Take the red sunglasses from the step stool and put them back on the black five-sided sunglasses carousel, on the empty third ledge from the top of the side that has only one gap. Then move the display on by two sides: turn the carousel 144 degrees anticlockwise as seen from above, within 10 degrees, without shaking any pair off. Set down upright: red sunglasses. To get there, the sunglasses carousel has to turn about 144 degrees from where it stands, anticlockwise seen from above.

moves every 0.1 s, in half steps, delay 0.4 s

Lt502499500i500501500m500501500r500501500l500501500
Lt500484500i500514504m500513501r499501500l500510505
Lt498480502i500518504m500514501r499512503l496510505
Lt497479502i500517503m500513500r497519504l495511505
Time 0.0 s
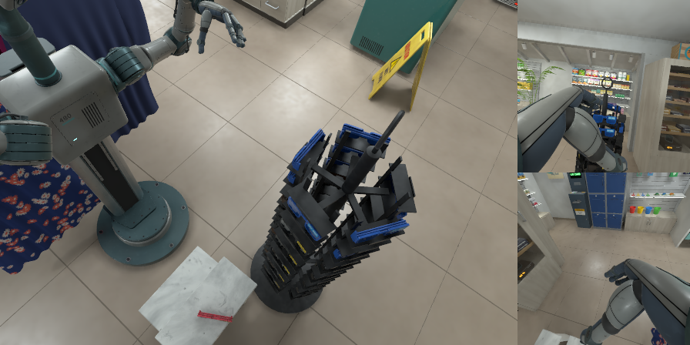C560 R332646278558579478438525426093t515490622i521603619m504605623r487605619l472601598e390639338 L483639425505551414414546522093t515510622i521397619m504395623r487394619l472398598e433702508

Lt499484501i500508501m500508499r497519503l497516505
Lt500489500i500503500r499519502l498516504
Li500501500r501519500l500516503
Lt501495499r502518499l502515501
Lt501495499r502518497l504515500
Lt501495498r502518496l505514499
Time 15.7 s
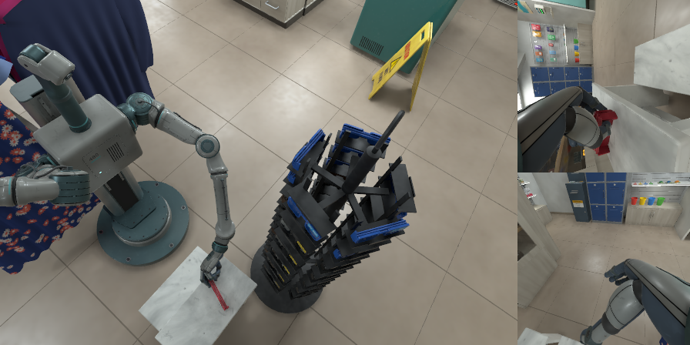C560 R332697278558579478438525426093t515490622i521603619m504605623r487605619l472601598e390690338 L481833310534569436588501548020t517454618i521418624m503421624r492475577l481472573e468753419

Lt497501500i501503500
Lt498496501m501503499
Lt499495500
hold
hold
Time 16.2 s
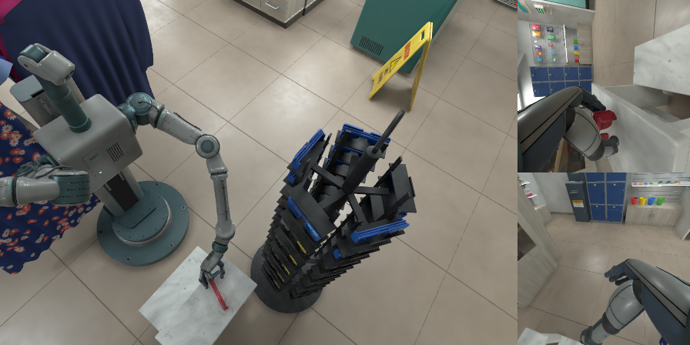C560 R332697278558579478438525426093t515490622i521603619m504605623r487605619l472601598e390690338 L481833310534569436588501548055t516482622i520414623m503410624r492475577l481472573e468753419

L494490507t500499500
L489480515
L485472521
L485466526
L483464527
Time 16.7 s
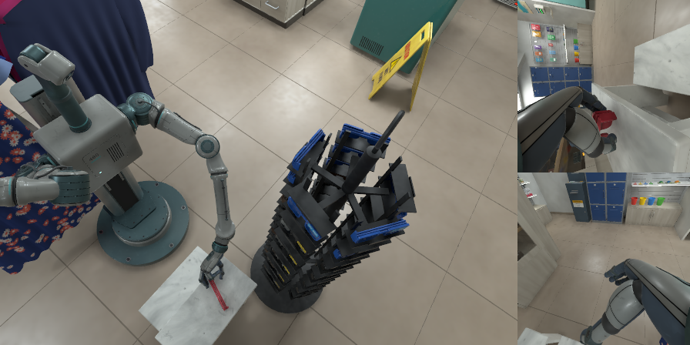C560 R332697278558579478438525426093t515490622i521603619m504605623r487605619l472601598e390690338 L481833310534569436588501548048t515477622i521416623m504412623r492475577l481472573e468753419

L483462527
L487474516501494502500
L491480504504486505500
L490484496506478510500
L487480495505470513500
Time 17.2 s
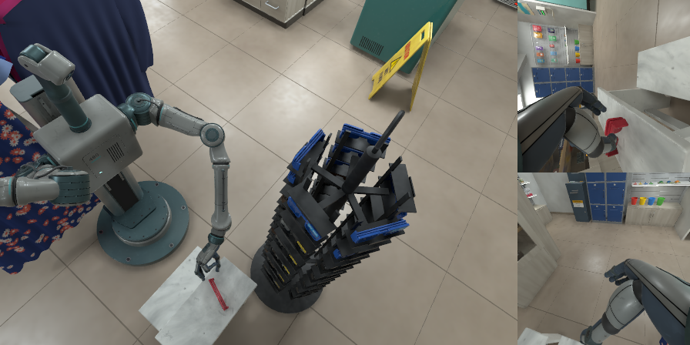C560 R332697278558579478438525426093t515490622i521603619m504605623r487605619l472601598e390690338 L477825316534569436588501548047t515476622i521416623m504412623r492475577l481472573e473745427

L488480496504466514500
L491480499502466514500
L493482499500468515500
L495484498497466514500
L497486497494466516500e503520516
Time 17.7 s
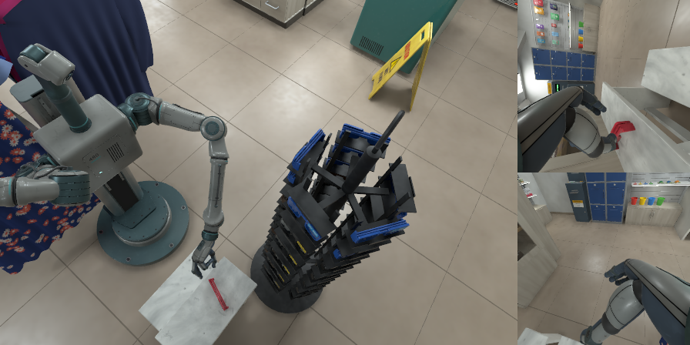C560 R332697278558579478438525426093t515490622i521603619m504605623r487605619l472601598e390690338 L474819317540574446576505564047t515476622i521416623m504412623r492475577l481472573e474737429

L497488499492466516500e503530523
L498490501491468515500e501540523
L497492499489470515500e500538520
L501494497487468516500e497544519
L501494497487468516500
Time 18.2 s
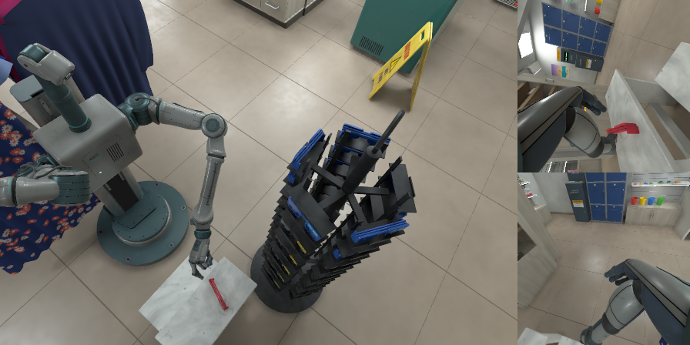C560 R332697278558579478438525426093t515490622i521603619m504605623r487605619l472601598e390690338 L473815317544579458550517585047t515476622i521416623m504412623r492475577l481472573e474735431

L502496499485468515500
L500496500485470515500
L500498500485472515500
L502498499485472515500
L500500500483470516500
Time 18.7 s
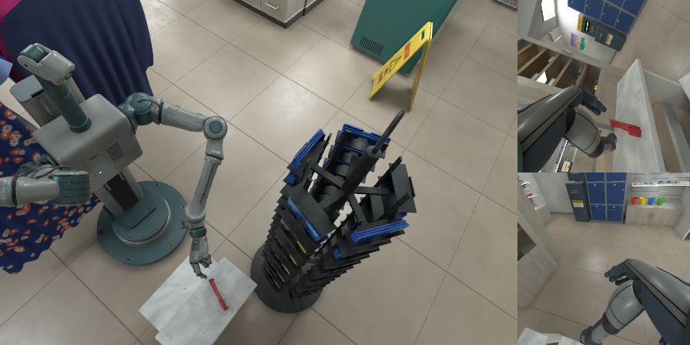C560 R332697278558579478438525426093t515490622i521603619m504605623r487605619l472601598e390690338 L472813317544582463519532593047t515476622i521416623m504412623r492475577l481472573e474746436

L500500500483470516500
L503502501483472516500e487536501
L503502501483472516500
L502502499481472517500
L500502500480472515500
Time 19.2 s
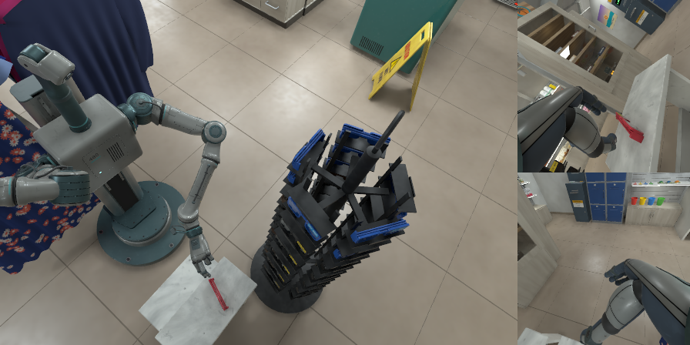C560 R332697278558579478438525426093t515490622i521603619m504605623r487605619l472601598e390690338 L472813317542583462487547588047t515476622i521416623m504412623r492475577l481472573e472755437

L501504502482472514500
L500504500481472517500
L502504499481472517500e483528490
L503504501480472515500
L501506502480472515500
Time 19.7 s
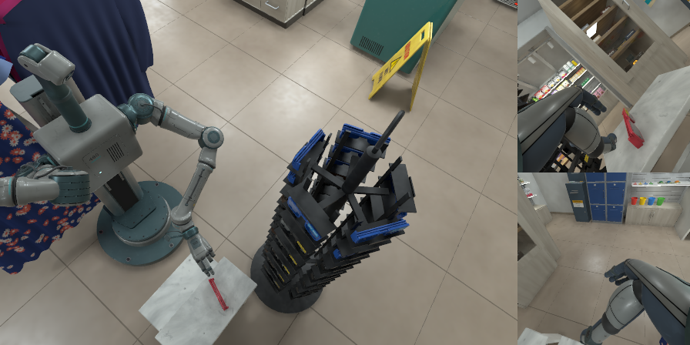C560 R332697278558579478438525426093t515490622i521603619m504605623r487605619l472601598e390690338 L472813317540582459458557571047t515476622i521416623m504412623r492475577l481472573e468763436

L501506502480472515500
L501506502480474515500
L500504500478474516500
L500506500478474516500e479524485
L500506500478474516500
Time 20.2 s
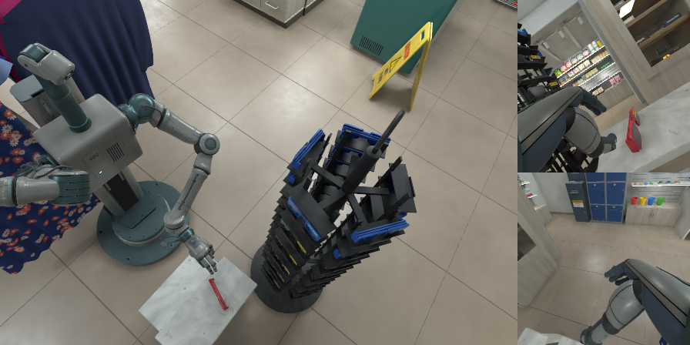C560 R332697278558579478438525426093t515490622i521603619m504605623r487605619l472601598e390690338 L472814317539580454433559546047t515476622i521416623m504412623r492475577l481472573e464770433

L499506503478472516500
L499506503478472514500
L498506501478474514500
L499506503476476515500
L499506503476476515500e479518487
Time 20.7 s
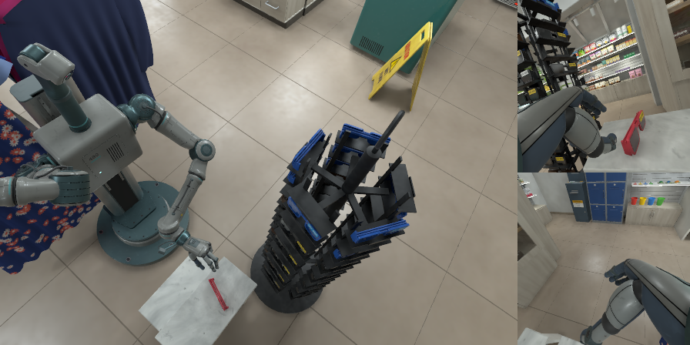C560 R332697278558579478438525426093t515490622i521603619m504605623r487605619l472601598e390690338 L472815317540575447417554515047t515476622i521416623m504412623r492475577l481472573e459775429

L498506501475476513500
L496506502475476513500
L496506502475476513500
L496504502475476513500
L496504502475478513500
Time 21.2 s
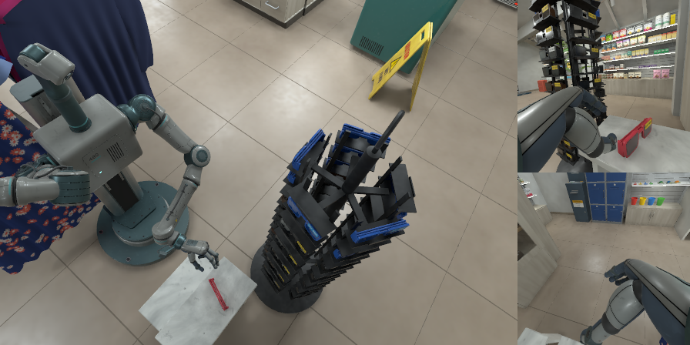C560 R332697278558579478438525426093t515490622i521603619m504605623r487605619l472601598e390690338 L472816317543568441411542483047t515476622i521416623m504412623r492475577l481472573e454780424

L496504502474480511500e478514490
L496506502475482508500
L496504502483488505500
L498502501491492504500
L498500501
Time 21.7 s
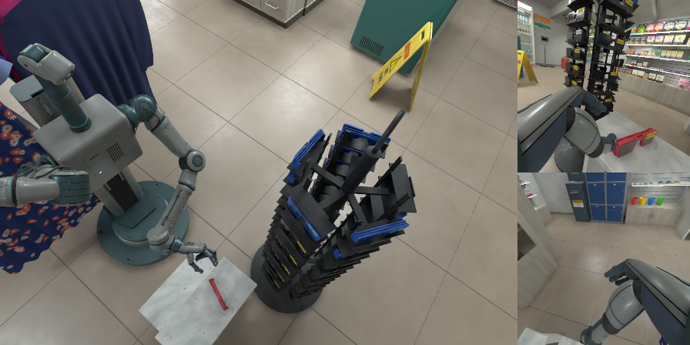C560 R332697278558579478438525426093t515490622i521603619m504605623r487605619l472601598e390690338 L471817317549558435414523455047t515476622i521416623m504412623r492475577l481472573e449783419

L500500500498498501500
L500500500
hold
L499502498
L498516490
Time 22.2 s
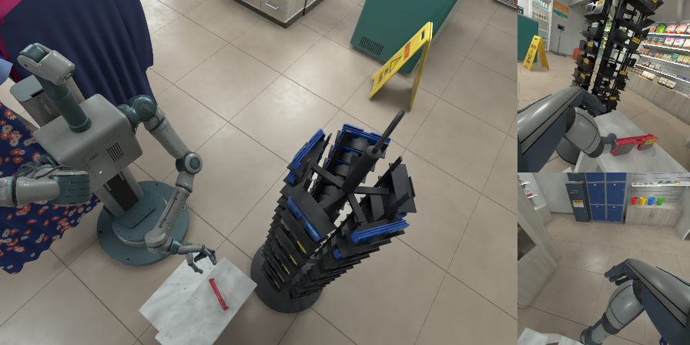C560 R332697278558579478438525426093t515490622i521603619m504605623r487605619l472601598e390690338 L471818318553553433417514446047t515476622i521416623m504412623r492475577l481472573e446784418

L499534481
L501544476
L504548472
L508544473
L513538473e469502472
L512530478
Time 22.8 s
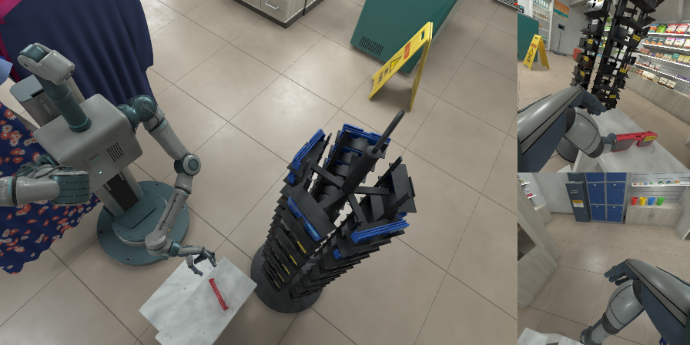C560 R332697278558579478438525426093t515490622i521603619m504605623r487605619l472601598e390690338 L471821315553552433417514445047t515476622i521416623m504412623r492475577l481472573e444785415

L509522485
L505512491
hold
hold
hold
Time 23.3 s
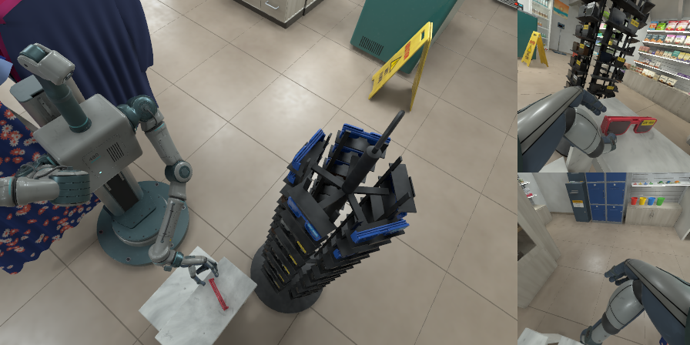C560 R332697278558579478438525426093t515490622i521603619m504605623r487605619l472601598e390690338 L473832308553552433417514445047t515476622i521416623m504412623r492475577l481472573e436785407

Lt500495500i501507501m500510500
Lt501480498i501505501m500509500
Lt502473492i501505501m500509500
Lt503474490i500505500m500509500
Lt505475487i500505500m500509499
Lt505476486i500505500m500509499
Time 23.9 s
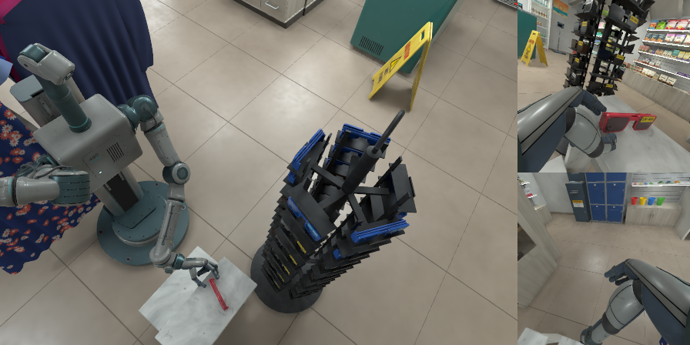C560 R332697278558579478438525426093t515490622i521603619m504605623r487605619l472601598e390690338 L474834307553552433417514445045t515476622i521417623m504414623r492475577l481472573e434785405

Lt504476486m500510499
Lt503477485i500507500
Li500510500
Lt501479486m500511498
Lt500479486
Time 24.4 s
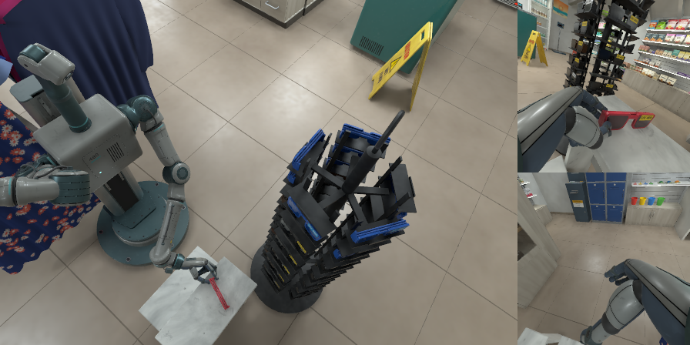C560 R332697278558579478438525426093t515490622i521603619m504605623r487605619l472601598e390690338 L474834307553552433417514445019t518455618i522418624m504422624r492475577l481472573e434785405

hold
R500498500
R500490500e500490500 L500490500e498490501
R500474500e500474500 L500474500e498474501
R500460500e500460500 L500460500e501462502
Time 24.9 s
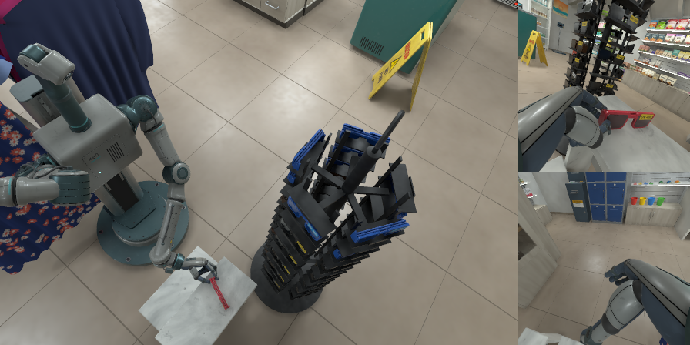C560 R332697278558579478438525426093t515490622i521603619m504605623r487605619l472601598e390690338 L474834307553552433417514445019t517453617i522417623m504421625r492475577l481472573e434785405

R498456501e500458500 L501456502e503458501
R500462500e502460499 L501462502e500460500
R500472500e502470499 L500472500e497468499
hold
hold
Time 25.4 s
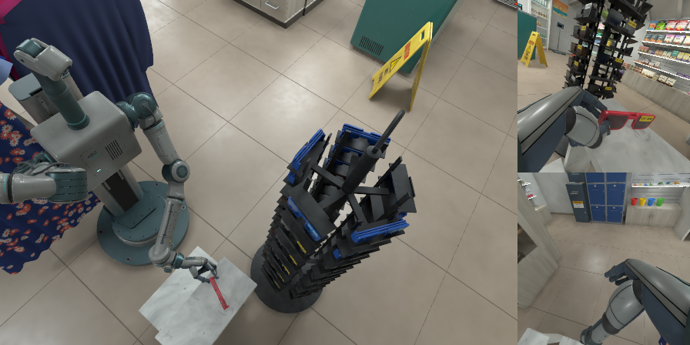C560 R332691278558579478438525426093t515490622i521603619m504605623r487605619l472601598e390685338 L474828307553552433417514445019t516453617i522417623m504421625r492475577l481472573e434780406

hold
hold
hold
L506490508498508496500
L512478519498516494500
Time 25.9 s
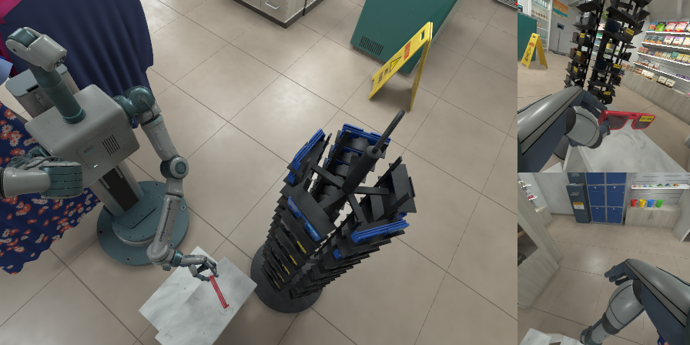C560 R332686278558579478438525426093t515490622i521603619m504605623r487605619l472601598e390679338 L474823307553552433417514445019t516453617i522417623m504421625r492475577l481472573e434774406

L519466531497524493500
L526454541495530489500
L532442550495534487500
L536434554495534489500e569474612
L538428560494534492500e560462616
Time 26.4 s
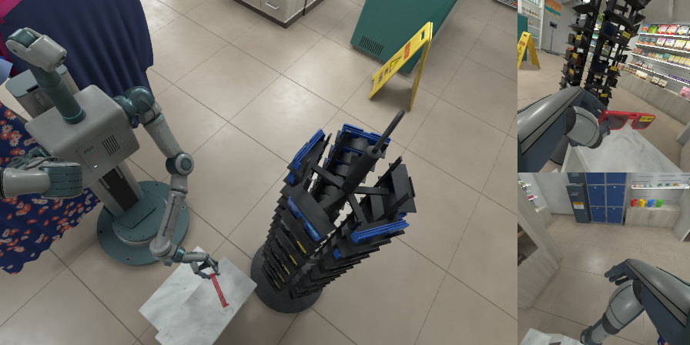C560 R332686278558579478438525426093t515490622i521603619m504605623r487605619l472601598e390679338 L475819309549550429414515452019t516453617i522417623m504421625r492475577l481472573e439775411

R500500500 L540424564494534492500e555448616
L540422564495532493500e545438611
L540422564494528496500
L540422565495526498500
L540424564497524499500
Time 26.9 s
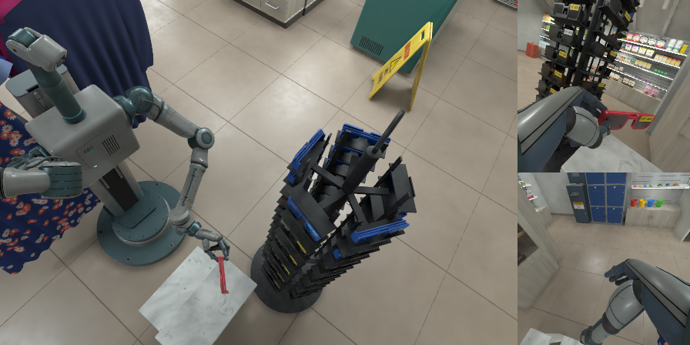C560 R332685278558578478438525426093t515490622i521603619m504605623r487605619l472601598e390679338 L484803324528544415404522480019t516453617i522417623m504421625r492475577l481472573e458769439

L542422565497522499500
L542424563496520502500
L540424564496520502500
L540424564498520501500
L542424563499518503500
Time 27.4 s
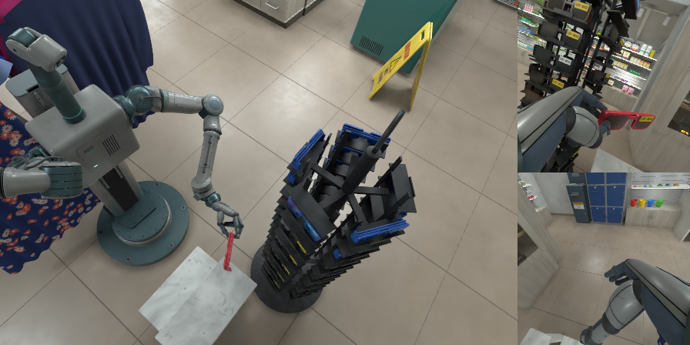C560 R332686278558579478438525426093t515490622i521603619m504605623r487605619l472601598e390679338 L494782342507540409403523503019t516453617i522417623m504421625r492475577l481472573e466750467

L542424563499516503500
L542424563499514503500
L539432557499514503500
L531448543499510503500
L522466527499506503500
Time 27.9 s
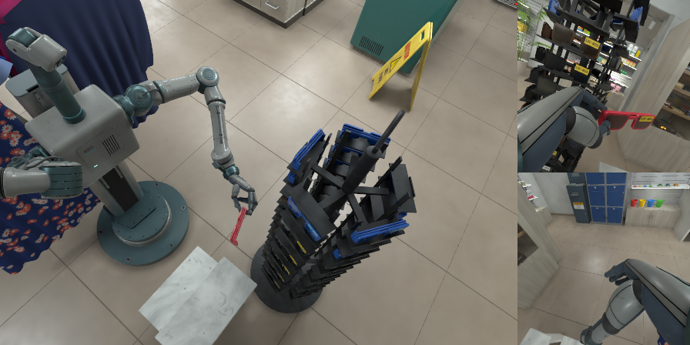C560 R332686278558578478438525426093t515490622i521603619m504605623r487605619l472601598e390679338 L505761360490538408404521519019t516453617i522417623m504421625r492475577l481472573e462731487

L513476516498506501500
L513476516500504500500
L513476516501504502500
L517472521501504502500
L531452537501508502500e492494508
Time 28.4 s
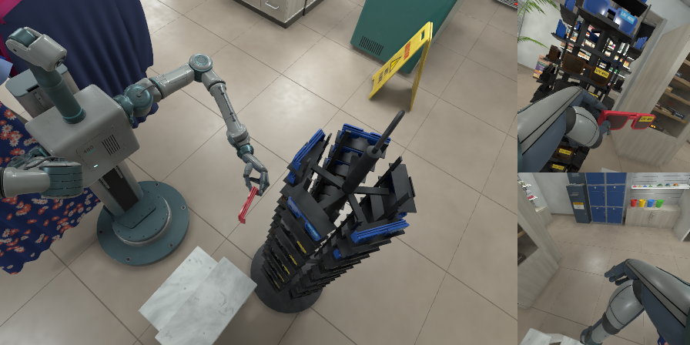C560 R332686278558579478438525426093t515490622i521603619m504605623r487605619l472601598e390679338 L513746372481536409406519527019t516453617i522417623m504421625r492475577l481472573e455723495

L543432551501510502500e494494507
L549424555501510502500
L552422552503512501500
L556420546506512500500e523498477
Re500496500 L559424536508512499500e531486465
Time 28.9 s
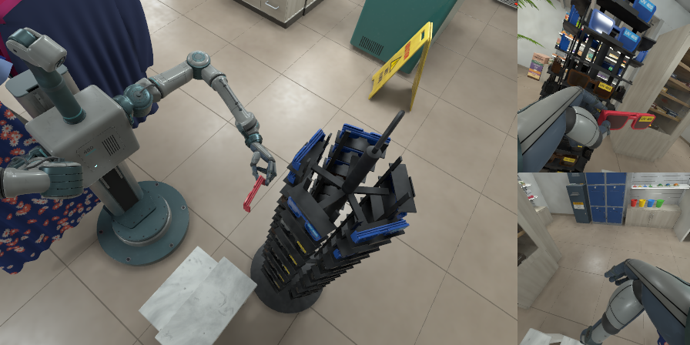C560 R332686278558579478438525426093t515490622i521603619m504605623r487605619l472601598e390679338 L519736379475536410407518533019t516453617i522417623m504421625r492475577l481472573e454721497

L559432521510512494500
L564426512513514490500
L550440501513510490500
L527472491510504492500
L510490494
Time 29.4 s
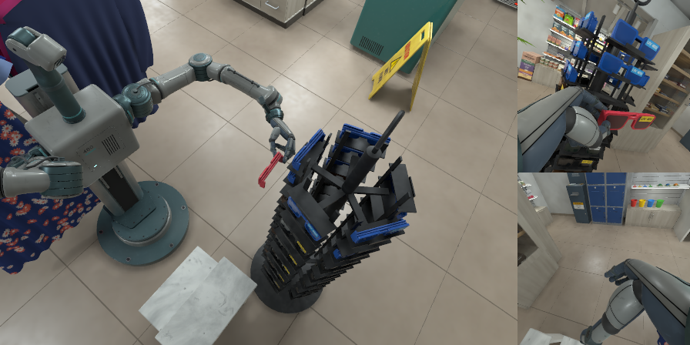C560 R332686278558579478438525426093t515490622i521603619m504605623r487605619l472601598e390679338 L532718391466540415411516543019t516453617i522417623m504421625r492475577l481472573e457720494

hold
hold
hold
L514506492
L526512485
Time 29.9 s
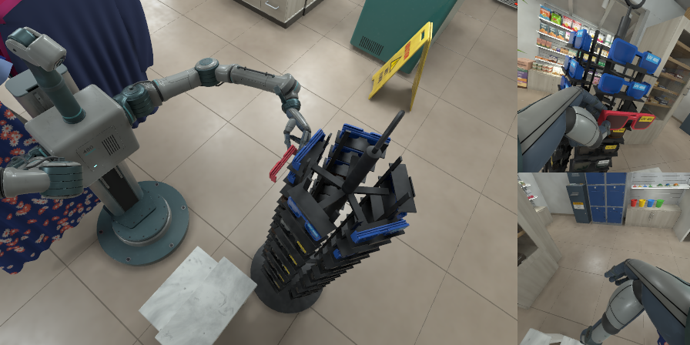C560 R332686278558579478438525426093t515490622i521603619m504605623r487605619l472601598e390679338 L542708391464549421415518550019t516453617i522417623m504421625r492475577l481472573e466715481

L533514480501500502500
L533510480
L528506479
L526504480
L523506484
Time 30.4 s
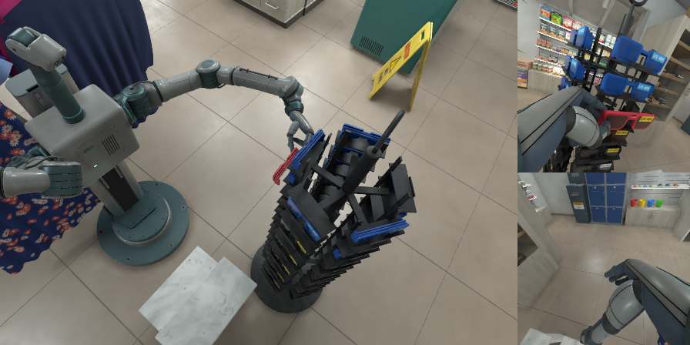C560 R332686278558579478438525426093t515490622i521603619m504605623r487605619l472601598e390679338 L545709389464549421415518550019t516453617i522417623m504421625r492475577l481472573e467715478

L518508486
L510510494
L504512498
hold
hold
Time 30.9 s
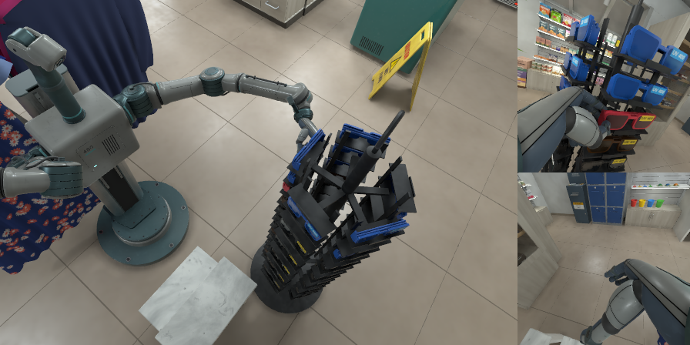C560 R332686278558579478438525426093t515490622i521603619m504605623r487605619l472601598e390679338 L552711384463549421415517550019t516453617i522417623m504421625r492475577l481472573e472713467

hold
Lt500504502i498499499m500497500
L500504500t500521505i497496499m500494500
Lt502524505i496495499m500492500
Lt502524504i497498499m500496500
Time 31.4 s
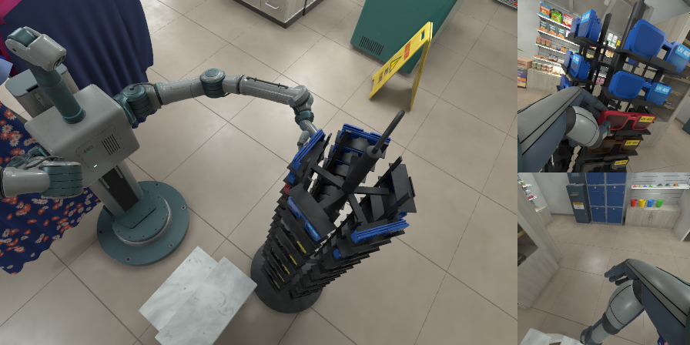C560 R332686278558579478438525426093t515490622i521603619m504605623r487605619l472601598e390679338 L553712383464549421415518550019t516453617i522416623m504421625r492475577l481472573e472714466

Lt498516501i500501500m500501500
Lt497505500i503504501m500503499
Lt497499499
Lt499494500i502502501m500501499
Lt500494500
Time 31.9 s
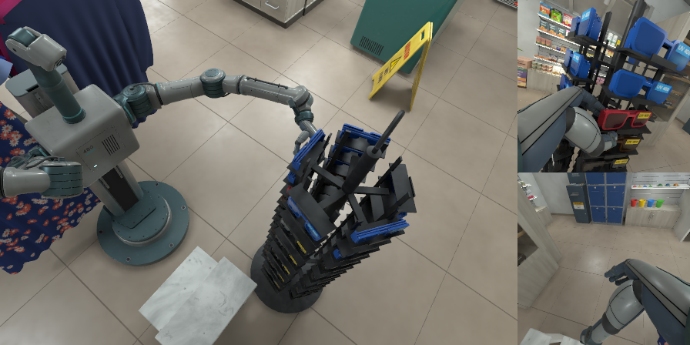C560 R332686278558579478438525426093t515490622i521603619m504605623r487605619l472601598e390679338 L553713384464549421415517550047t518477623i518414622m504415625r492475577l481472573e472714466

L500500500t500495500i499499499m500499499
Li500496499
Lt500498500i500497500
L501500502i500501500
L507496512
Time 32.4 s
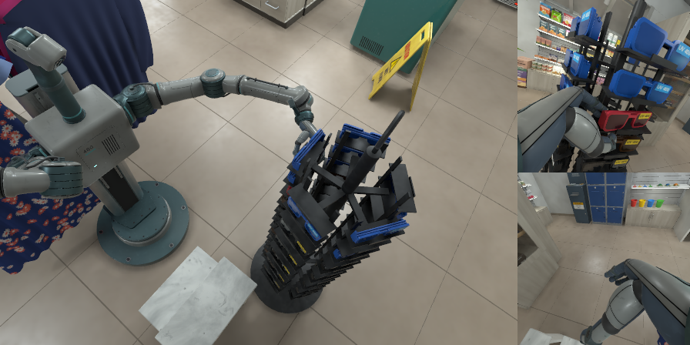C560 R332686278558579478438525426093t515490622i521603619m504605623r487605619l472601598e390679338 L553713383464549421415517550043t515475622i522417624m504417624r492475577l481472573e472714466

L514494522i500501500
L515492526i499500500
L512492530i500499500
L500490541
L486492549
